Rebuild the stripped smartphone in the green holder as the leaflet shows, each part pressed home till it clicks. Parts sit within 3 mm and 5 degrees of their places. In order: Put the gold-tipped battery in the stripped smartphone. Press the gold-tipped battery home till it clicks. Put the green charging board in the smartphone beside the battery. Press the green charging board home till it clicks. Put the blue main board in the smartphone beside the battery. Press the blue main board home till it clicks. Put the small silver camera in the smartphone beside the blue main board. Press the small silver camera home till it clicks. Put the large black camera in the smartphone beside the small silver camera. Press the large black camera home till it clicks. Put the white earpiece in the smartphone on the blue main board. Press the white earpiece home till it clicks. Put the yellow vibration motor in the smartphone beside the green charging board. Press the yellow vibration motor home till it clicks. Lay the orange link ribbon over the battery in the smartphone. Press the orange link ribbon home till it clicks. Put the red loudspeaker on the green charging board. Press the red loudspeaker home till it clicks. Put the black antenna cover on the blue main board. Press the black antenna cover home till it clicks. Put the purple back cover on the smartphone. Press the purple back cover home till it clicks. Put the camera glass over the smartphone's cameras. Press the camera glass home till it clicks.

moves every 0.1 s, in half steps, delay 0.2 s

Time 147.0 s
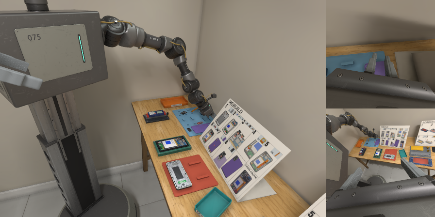C531 R433536337559557556567503426110e349533271 L594665494571570501503499400023e518563512

L504530503500498500500
hold
hold
hold
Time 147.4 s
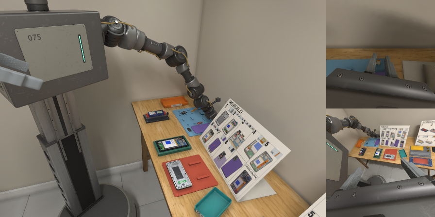C531 R433536337559557556567503426110e349533271 L598672496571570506508500400023e518569507

L500502500
hold
hold
hold
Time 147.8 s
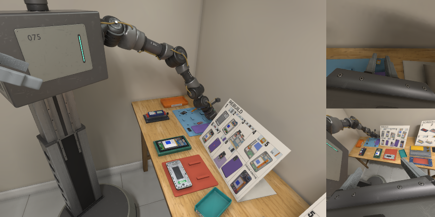C531 R433536337559557557567503426110e349533271 L598672496571570506508500400023e518569507

L500510502
L498522502
L498530500
L500528498
L500516500
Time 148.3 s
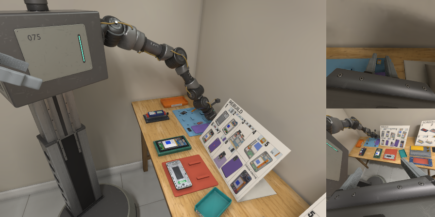C531 R433536337559557556567503426110e349533271 L598675496571571506508500400023e517573505

hold
hold
hold
L500500500500502500495
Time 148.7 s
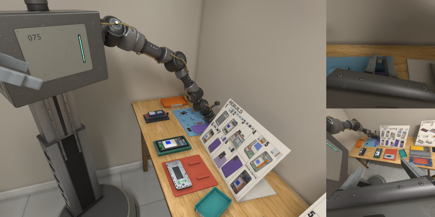C531 R433536337559557556567503426110e349533271 L598678496571570506508500400023e517575503

hold
hold
L500500500500500498495
hold
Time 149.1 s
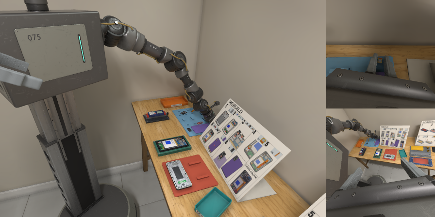C531 R433536337559557556567503426110e349533271 L598678496571570505507500400018e517575503

L500500500500500500496
hold
hold
L500500500500500500497
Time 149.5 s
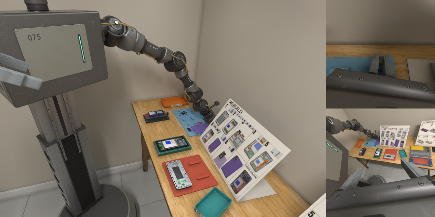C531 R433536337559557556567503426110e349533271 L598678496571570505507500400011e517575503

L500500500500500500497
L500500500500500500497
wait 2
L500480500
L498458500500498500500
L496440499496494501500
L487438495491490504500e508436540
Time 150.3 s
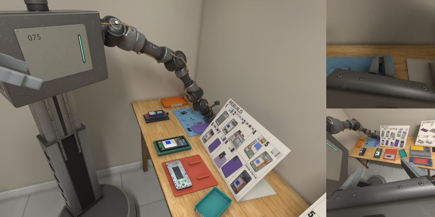C531 R433536337559557557567503426110e349533271 L598675496571570506508500400011e517571506

L480444490484484509500
L473454484479478514500
L467474481476474516500
L466486479474472515500
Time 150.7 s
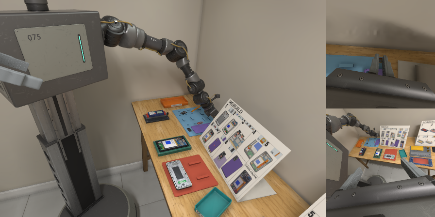C531 R433536337559557557567503426110e349533271 L594664494567574506518491402011e518560513

L461494480474470517500
L463496480474470517500
L463498480474470515500
L462498478476468516500
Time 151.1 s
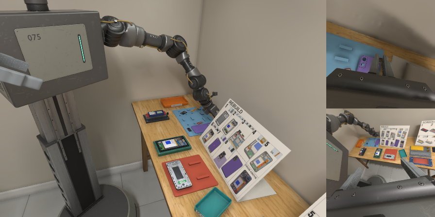C531 R433536337559557557567503426110e349533271 L587662491558582505538478410011e517556516

L460500477478468518500
L461500480478468518500
L459500479478468516500
L459500479480468516500
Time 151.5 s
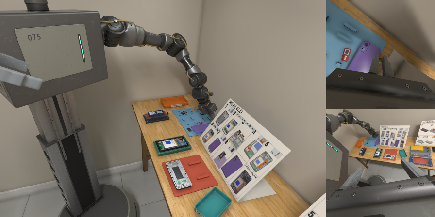C531 R433536337559557557567503426110e349533271 L580662486548588502559470425011e517555517

L458502477480468518500
L460502477482466519500
L458504477482466519500
L458504477484466517500
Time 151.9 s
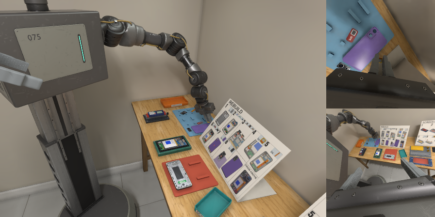C531 R433536337559557556567503426110e349533271 L572662482537593499577469445011e517554518

L458504477486466519500
L458504477486464519500
L458504477486464519500
L455504478488464518500
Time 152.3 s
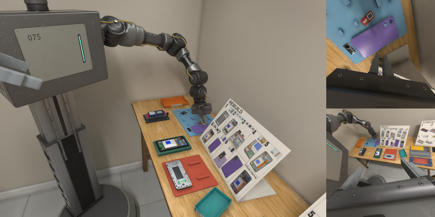C531 R433536337559557556567503426110e349533271 L564663477526596497591474468011e517555517

L456504477488464520500
L456504477490464520500e506500491
L456502477492466521500
L456500477492466521500
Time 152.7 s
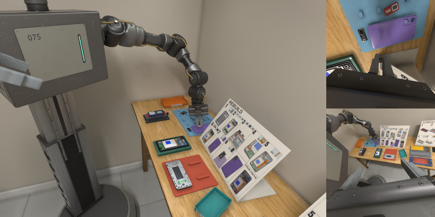C531 R433536337559557556567503426110e349533271 L555664473515599494599485493011e518555516

L456502477494464521500
L455502478494464521500
L455500478496464520500
L457498481496464520500
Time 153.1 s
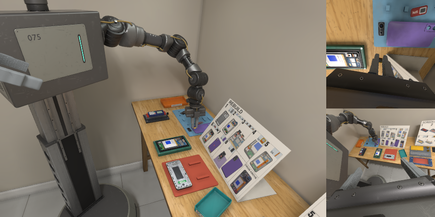C531 R433536337559557556567503426110e349533271 L547664468503600491598499518011e518556515

L455498478497464522500
L455498478497464522500
L455496478499464522500
L457496479501464523500
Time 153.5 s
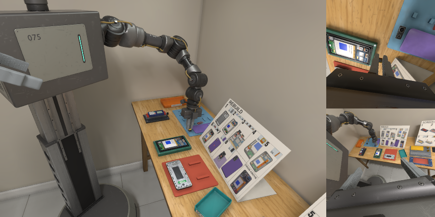C531 R433536337559557556567503426110e349533271 L538664464492599488590513541011e518558514

L457496479501464523500
L457496481503464523500
L457496483503464523500
L457496481505466524500
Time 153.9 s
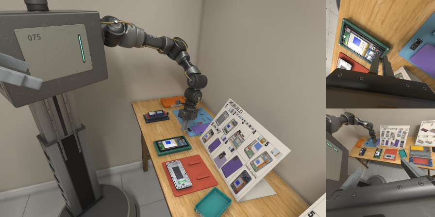C531 R433536337559557557567503426110e349533271 L530663460480597486575524562011e518559513

L459496481505466524500
L461496482507466524500
L459496483509466524500
L459496483509466524500
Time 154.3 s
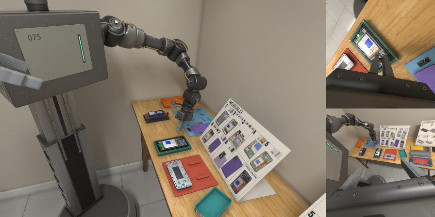C531 R433536337559557556567503426110e349533271 L522662456469594483554532578011e519562511

L461498484512468523500
L462498486512468523500
L462500486513468525500
L462500488513468525500
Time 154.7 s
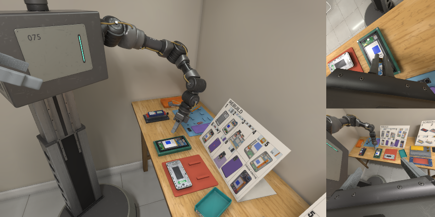C531 R433536337559557556567503426110e349533271 L514662453458589481530532590011e518564509

L462502486515470526500e501512486
L464502486516470524500
L466502489517470524500
L465504491519470524500
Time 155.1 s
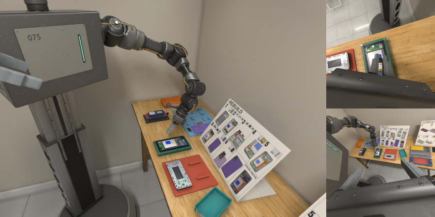C531 R433536337559557556567503426110e349533271 L507662450448583480505526596011e519567507

L465504491519472524500
L465508491519472524500
L467518491519474524500
L471530492520476523500
